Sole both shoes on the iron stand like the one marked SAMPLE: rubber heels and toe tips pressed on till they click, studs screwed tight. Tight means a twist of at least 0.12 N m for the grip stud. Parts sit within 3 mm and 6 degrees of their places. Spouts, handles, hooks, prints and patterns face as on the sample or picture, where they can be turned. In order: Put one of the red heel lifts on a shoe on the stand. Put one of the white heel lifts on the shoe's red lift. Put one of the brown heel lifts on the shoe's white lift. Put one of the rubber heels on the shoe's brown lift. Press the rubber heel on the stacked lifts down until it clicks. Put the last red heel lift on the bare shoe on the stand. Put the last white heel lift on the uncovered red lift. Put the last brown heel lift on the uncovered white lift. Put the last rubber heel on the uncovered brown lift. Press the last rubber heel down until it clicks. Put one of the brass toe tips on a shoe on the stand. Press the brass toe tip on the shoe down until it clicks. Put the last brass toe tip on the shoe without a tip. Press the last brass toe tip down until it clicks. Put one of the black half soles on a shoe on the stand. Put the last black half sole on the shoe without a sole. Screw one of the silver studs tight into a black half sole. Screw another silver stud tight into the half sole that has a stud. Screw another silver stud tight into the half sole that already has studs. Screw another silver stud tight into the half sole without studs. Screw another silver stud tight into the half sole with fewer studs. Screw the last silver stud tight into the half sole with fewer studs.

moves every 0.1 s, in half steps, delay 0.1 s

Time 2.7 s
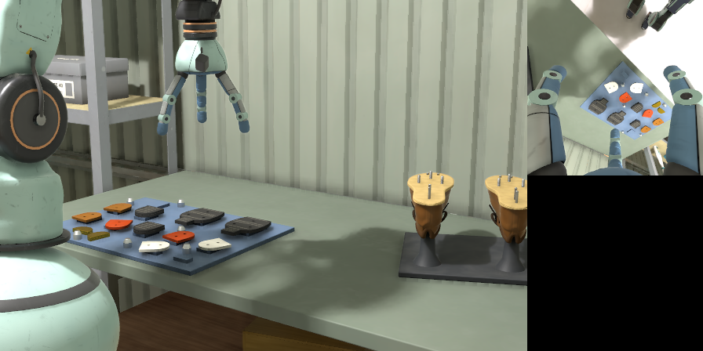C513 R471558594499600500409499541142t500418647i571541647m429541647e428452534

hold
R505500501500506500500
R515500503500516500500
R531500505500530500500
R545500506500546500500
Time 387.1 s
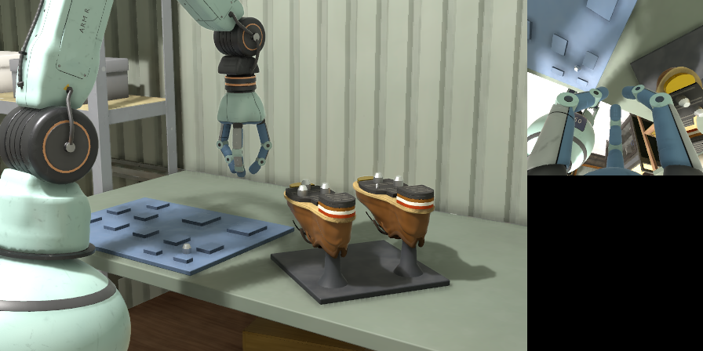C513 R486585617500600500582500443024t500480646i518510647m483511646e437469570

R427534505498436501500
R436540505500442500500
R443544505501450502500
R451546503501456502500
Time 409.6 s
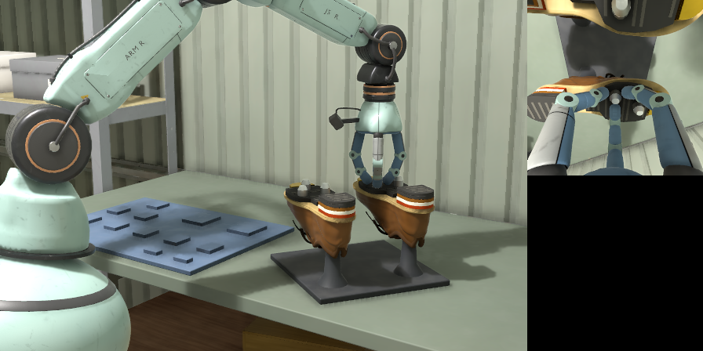C513 R552588608499600500504500600024t500481646i517510647m483510647e478494578

R500502500500392500500
R500500500500392500500
R500500500500392500500
R501502502500392500500
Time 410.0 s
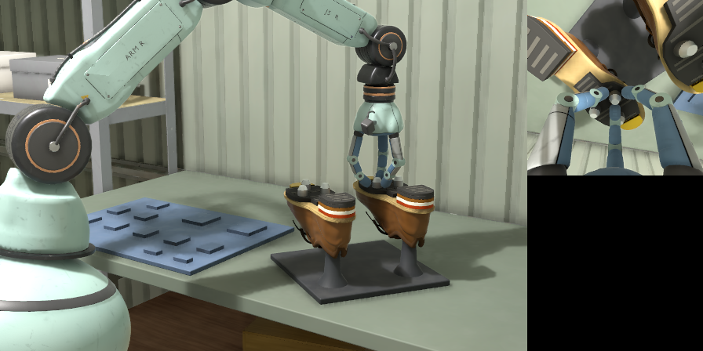C513 R552588608499600500429499570024t500481646i517510647m483510647e478494578

R501502502500392500500
R500500500500408500500
R500500500500428500500
R500500500500458500500
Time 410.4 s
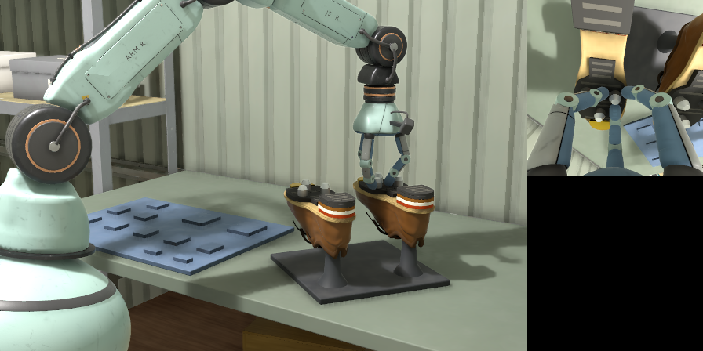C513 R552588608499600500400499500024t500481646i517510647m483510647e478494578

hold
R500500500
hold
Rt500504501i495498500m505497500
R500500500500504500500
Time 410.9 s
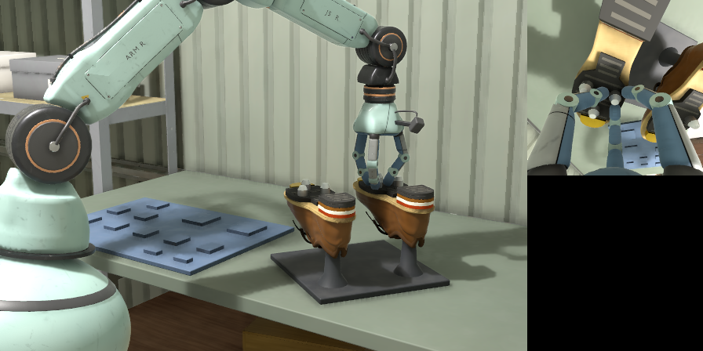C513 R552588608499600500402499482024t500481646i517510647m483510647e478494578

R500500500500508500500t500504500i495498500m506497499
R500500500500510500500t500506500i495497500m506497500
R500500500500514500500t500503499i497498499m504498498
R500500500500530500500t500507496i491495494m510494494
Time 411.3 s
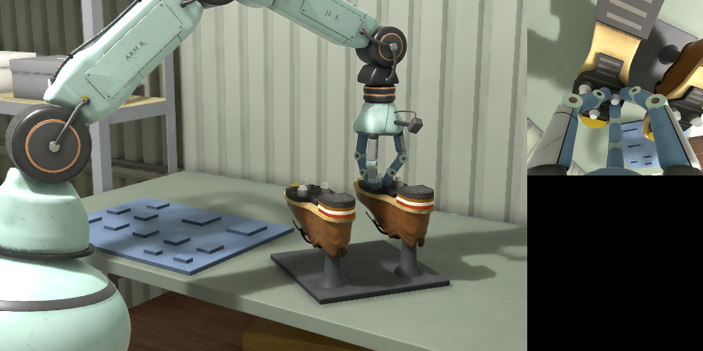C513 R552588608499600500401499487015t500484647i514508647m487508648e478494578

R500502500500550500500t500512493i485491490m516490489
R502502499499576498500i486492491m515491491
R501500497499598498500t500509496i489494494m511492494
R499498498500604500500t500510496i487493493m512491493
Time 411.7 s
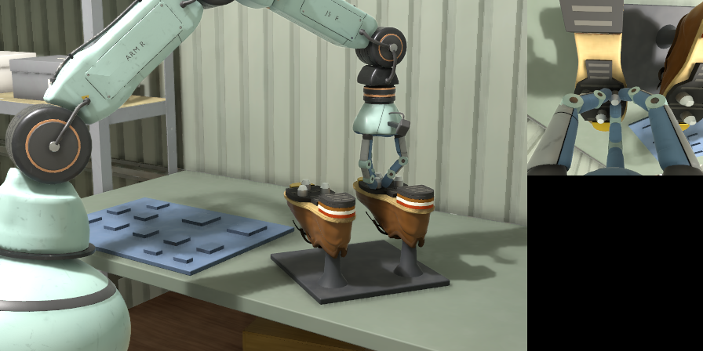C513 R552589608499600500403499525012t500486646i512507646m488508646e478494579

R499498498500606500500t500511495i486492492m514490491
R499500498500608500500t500513494i485491491m516489490
R499500498500608500500
R499500498500610500500
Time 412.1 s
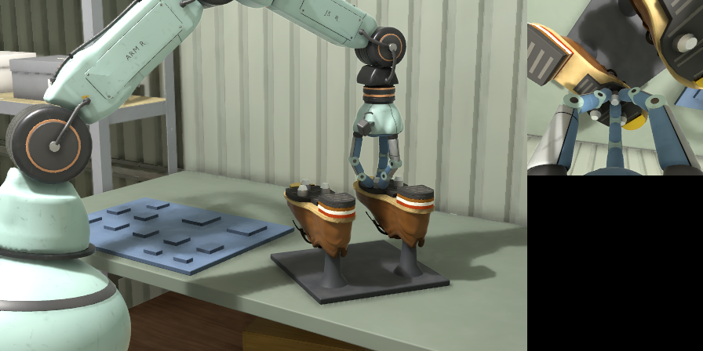C513 R552589608499600500451499587012t500486647i512508646m488507647e478494579

R499500498500608500500
R499498498500608500500
R499498498500610500500
R499500498500608500500
